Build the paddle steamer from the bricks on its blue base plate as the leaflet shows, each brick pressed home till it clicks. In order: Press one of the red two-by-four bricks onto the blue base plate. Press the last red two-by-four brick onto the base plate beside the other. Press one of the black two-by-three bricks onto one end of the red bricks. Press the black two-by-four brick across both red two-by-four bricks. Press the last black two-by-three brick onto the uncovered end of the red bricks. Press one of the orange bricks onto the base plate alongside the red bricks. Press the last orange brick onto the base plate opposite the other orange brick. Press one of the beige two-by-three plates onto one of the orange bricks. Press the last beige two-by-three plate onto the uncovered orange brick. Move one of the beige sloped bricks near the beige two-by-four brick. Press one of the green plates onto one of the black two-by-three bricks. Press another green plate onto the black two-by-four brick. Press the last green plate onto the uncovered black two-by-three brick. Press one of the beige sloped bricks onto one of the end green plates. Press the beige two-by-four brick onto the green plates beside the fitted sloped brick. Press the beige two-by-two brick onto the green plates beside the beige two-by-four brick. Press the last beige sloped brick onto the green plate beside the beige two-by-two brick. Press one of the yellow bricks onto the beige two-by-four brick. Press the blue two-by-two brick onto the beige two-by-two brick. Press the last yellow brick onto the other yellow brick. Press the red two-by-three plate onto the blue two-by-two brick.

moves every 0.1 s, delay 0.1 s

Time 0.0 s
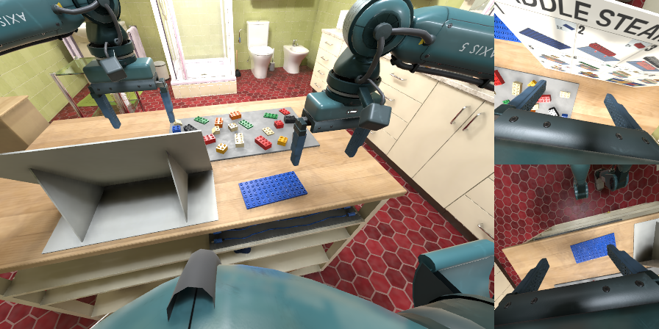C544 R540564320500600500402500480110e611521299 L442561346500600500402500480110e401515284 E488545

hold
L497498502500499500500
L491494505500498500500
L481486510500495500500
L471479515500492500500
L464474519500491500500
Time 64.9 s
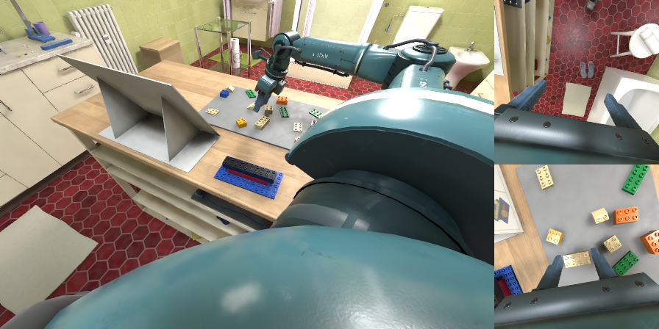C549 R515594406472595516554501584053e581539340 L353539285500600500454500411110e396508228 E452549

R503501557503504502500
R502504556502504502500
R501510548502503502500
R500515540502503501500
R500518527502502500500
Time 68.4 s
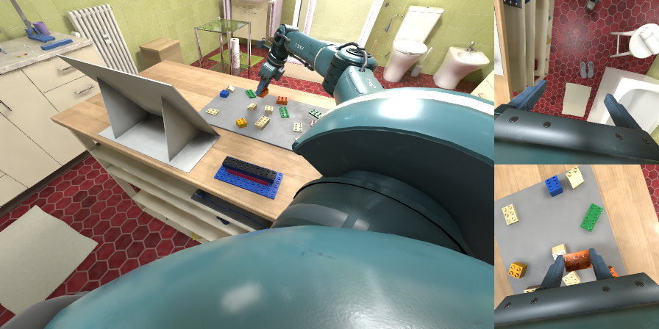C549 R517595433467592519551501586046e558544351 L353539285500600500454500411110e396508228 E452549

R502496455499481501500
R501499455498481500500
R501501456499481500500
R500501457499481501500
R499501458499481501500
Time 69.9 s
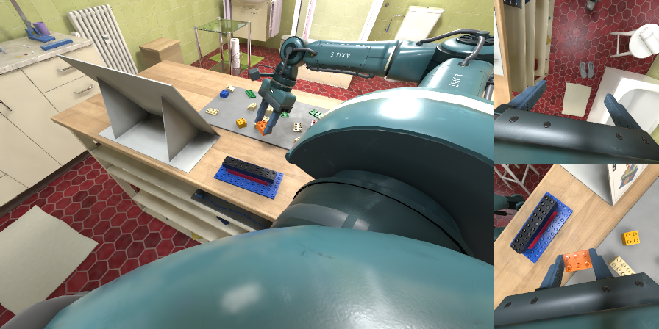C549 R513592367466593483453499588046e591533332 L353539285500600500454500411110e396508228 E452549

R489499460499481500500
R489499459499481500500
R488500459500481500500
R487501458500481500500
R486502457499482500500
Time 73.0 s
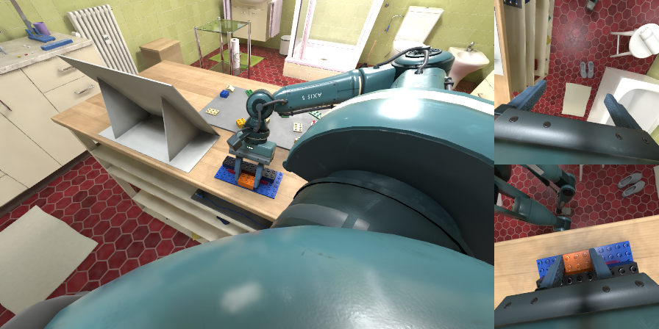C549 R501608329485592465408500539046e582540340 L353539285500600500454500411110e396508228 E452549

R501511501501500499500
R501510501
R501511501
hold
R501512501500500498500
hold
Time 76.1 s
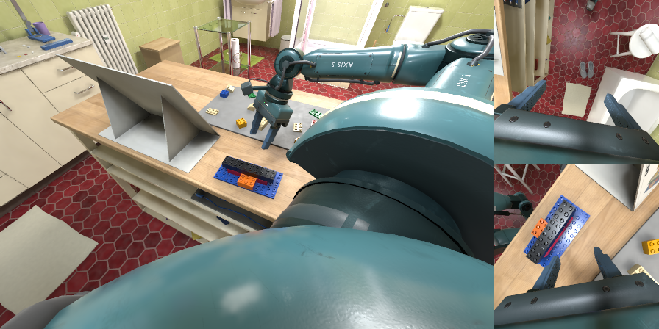C549 R511594358470594486460500592063e593532330 L353539285500600500454500411110e396508228 E452549

R509500527501519499500
R509501526500520499500
R509501526500520499500
R509500526501520499500
R509500525501519498500
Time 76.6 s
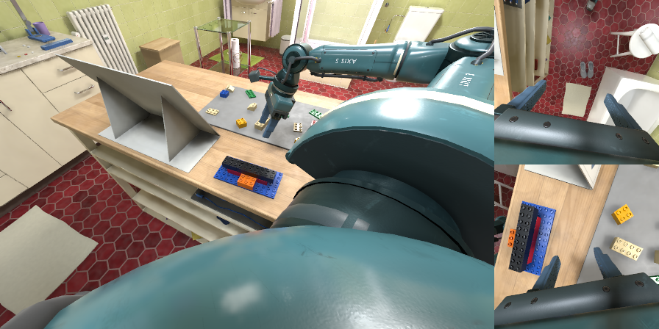C549 R516594371468595498495500600063e593531329 L353539285500600500454500411110e396508228 E452549

R509500525500519498500
R509500526500520499500
R509501526500520499500
R509501525500519499500
R509500525500519499500
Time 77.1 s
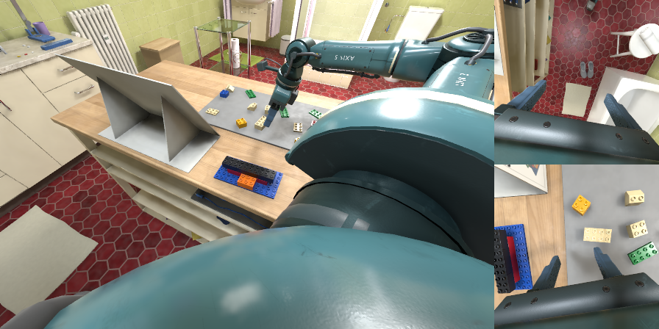C549 R521594385472595509531500595063e592532331 L353539285500600500454500411110e396508228 E452549

R509500525500520499500
R509500525500520499500
R509500525500520499500
R509500525499519499500
R509500526499519499500
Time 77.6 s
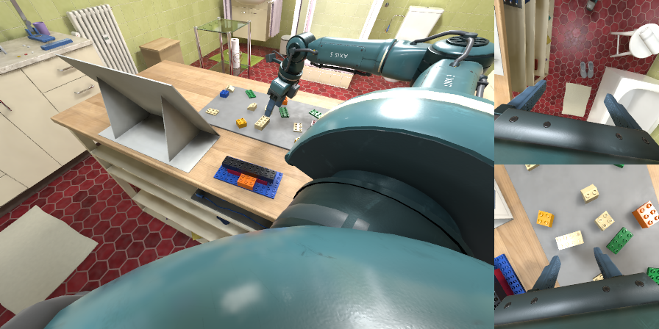C549 R526594398478596517563500578063e588534334 L353539285500600500454500411110e396508228 E452549

R509500526500519499500
R509500526500520499500
R509500526499520499500
R509500526499520499500
R510500527500520499500
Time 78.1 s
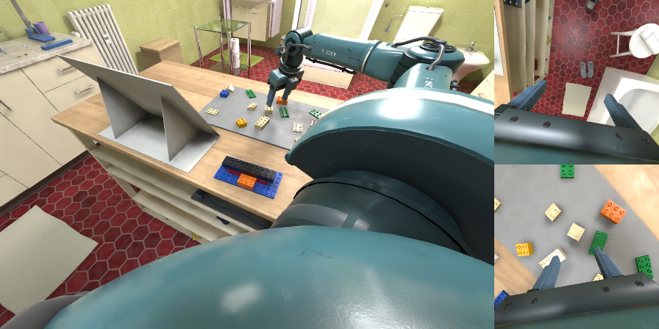C549 R531594412486597521586501551063e582538340 L353539285500600500454500411110e396508228 E452549

R510500527500519499500
R510500527499519499500
R510501527499520500500e476504513
R510503528499520500500
R510505528500519499500
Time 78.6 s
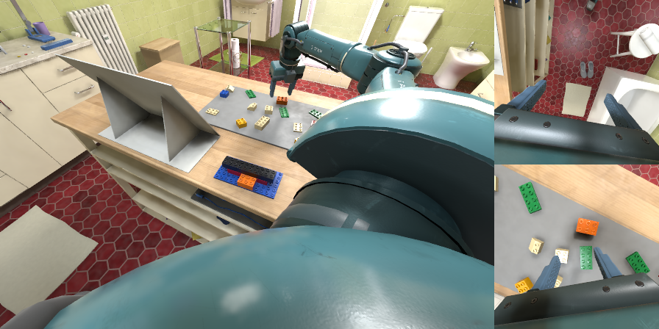C549 R536595426494597522599502517063e571542346 L353539285500600500454500411110e396508228 E452549

R509509527500519499500
R509513524500519499500
R507515519500517500500
R505514511500512500500
R503510505500507499500
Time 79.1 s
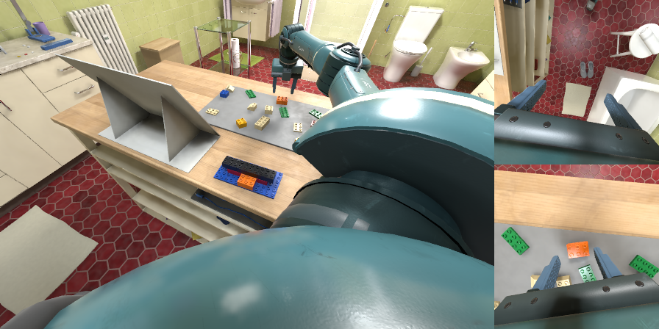C549 R541600438502598520599502483063e551544353 L353539285500600500454500411110e396508228 E452549

R501505502
R500502501
hold
hold
R500507499
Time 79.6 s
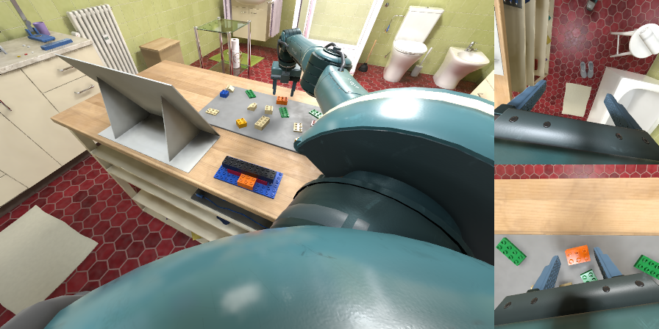C549 R541603440504598520597501477063e544545354 L353539285500600500454500411110e396508228 E452549

R500513499500499500500
R501514499
R500511500
R500507500
R499505500
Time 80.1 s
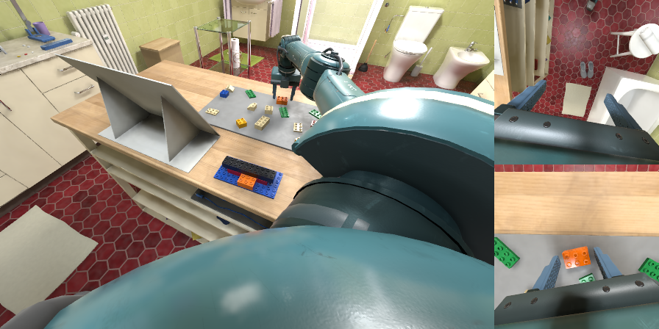C549 R542608439504598520597501478063e544547354 L353539285500600500454500411110e396508228 E452549

hold
hold
hold
R500500500500500500460
R500500500500500500460
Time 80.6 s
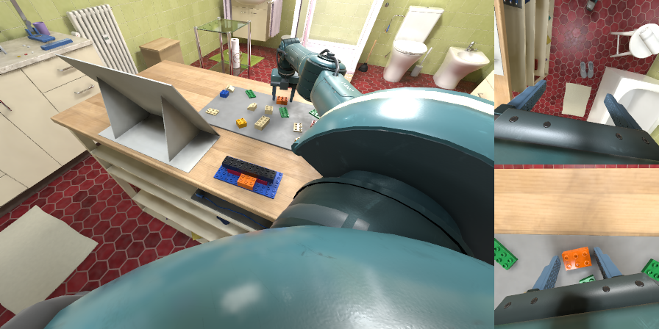C549 R541610439503598520597501478063e542548354 L353539285500600500454500411110e396508228 E452549

R500500500500500500460
R500500500500500500460
R500500500500500500490
R500500500500500500490
R500500500500500500490
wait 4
R500492500
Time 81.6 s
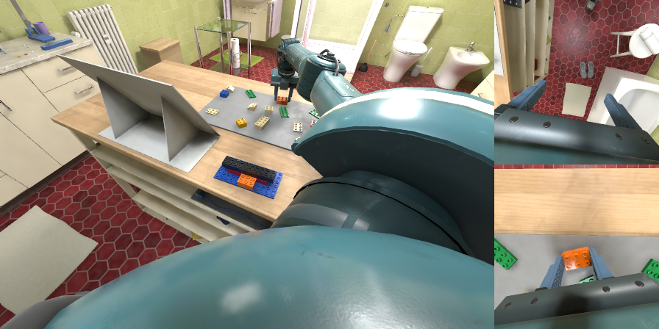C549 R541610439503598520597501478046e542548354 L353539285500600500454500411110e396508228 E452549

R500483499
R498473494
R496468489500501501500
R493470481
R490479471500502501500
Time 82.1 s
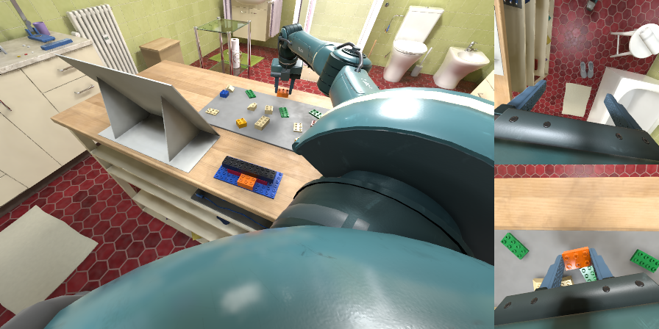C549 R540597436503598521597502477046e553544352 L353539285500600500454500411110e396508228 E452549

R488487462499502500500
R485493455499503500500
R483498449499503501500
R482501444499503501500
R481501443498503501500
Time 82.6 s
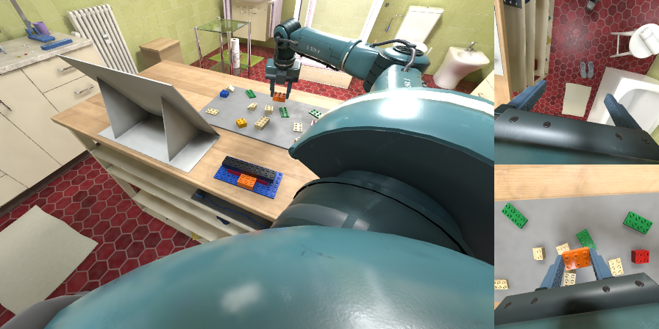C549 R533592414505598521596501473046e574541344 L353539285500600500454500411110e396508228 E452549

R481501444498503500500
R481501444499503500500
R481501443499504500500
R481500444499504501500
R481500445499503501500
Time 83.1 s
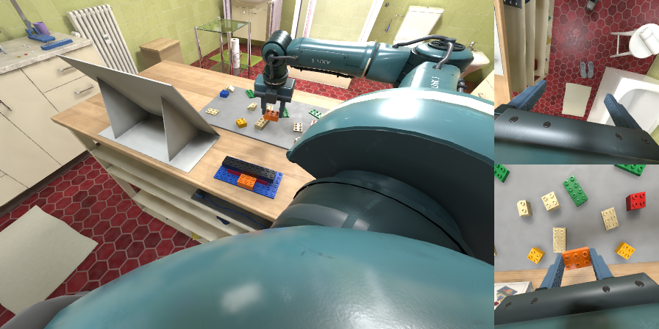C549 R523592385506598521594501467046e585537338 L353539285500600500454500411110e396508228 E452549

R481500445499503500500
R481502444499503500500
R481505445499503500500
R483513452499503500500
R486521462
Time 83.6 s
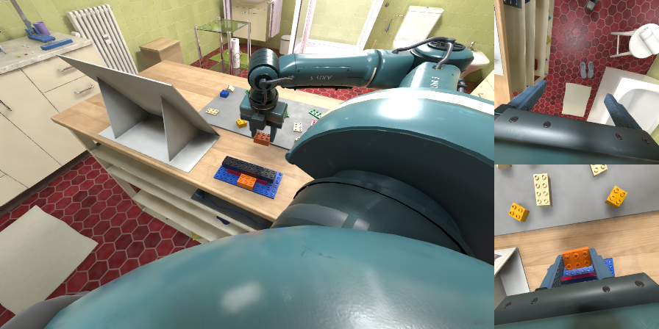C549 R514593357507598520592501462046e585537338 L353539285500600500454500411110e396508228 E452549

R492524476499501500500
R497520490
R499512499
hold
hold
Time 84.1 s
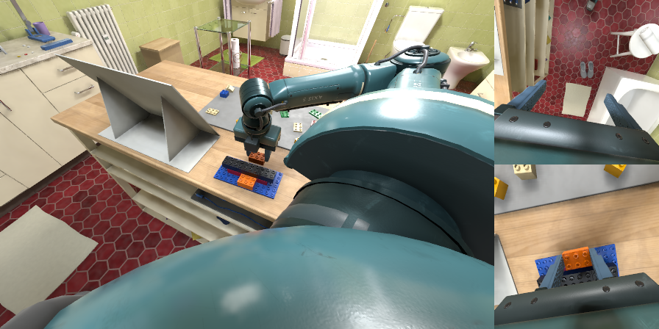C549 R511603349508598520592501461046e581540340 L353539285500600500454500411110e396508228 E452549

hold
R498505498
R496510496500501500500
R496512494
R497511494
R499507495
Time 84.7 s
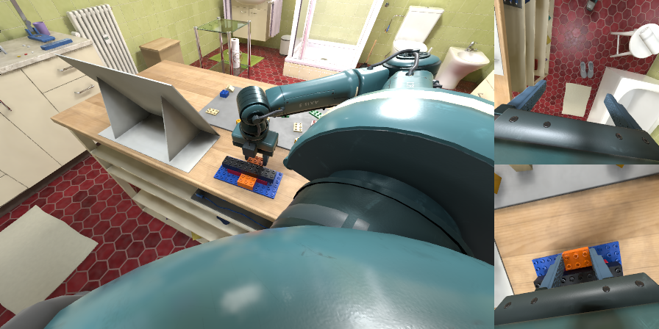C549 R509606347508598519592501460046e579542341 L353539285500600500454500411110e396508228 E452549

R500504498
R500502499
R499502499
R499502499
hold
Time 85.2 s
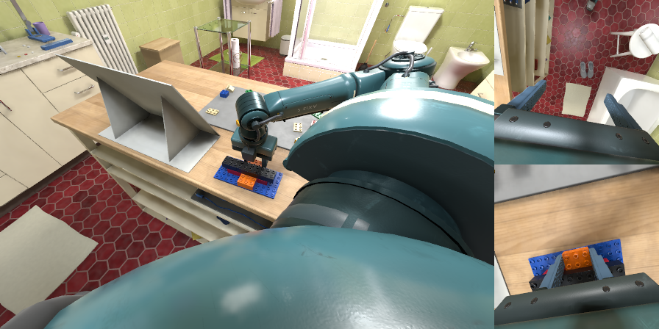C549 R509608346508598519592501460046e578543342 L353539285500600500454500411110e396508228 E452549

R500501499
R500501499
R500502498
R500503498
R500505499
R500507499
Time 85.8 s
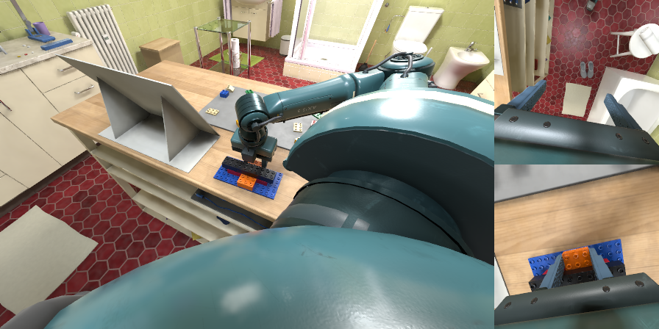C549 R509609346508598520591501460046e578544342 L353539285500600500454500411110e396508228 E452549

R500509499498500499500
R500511499
R500510499
R500510498e499497502
R500511498e498500501
